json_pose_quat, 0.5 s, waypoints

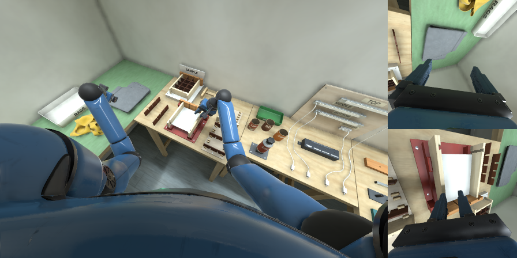R 594 75 136, 13 52 -84, 11 84 54, 28. L 530 589 261, 57 48 -67, -5 83 55, 94. Base. Camera 98 13 771, 51 10 -85, 19 -98 0
{"right": {"position": [0.594, 0.075, 0.136], "rotation": [0.047, 0.073, 0.957, 0.277], "gripper": 0.028}, "left": {"position": [0.530, 0.589, 0.261], "rotation": [0.294, 0.065, 0.911, 0.282], "gripper": 0.094}, "base": [0.000, 0.000, 0.000]}

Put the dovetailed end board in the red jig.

{"right": {"position": [0.625, -0.008, 0.129], "rotation": [-0.074, 0.455, 0.836, 0.298]}}
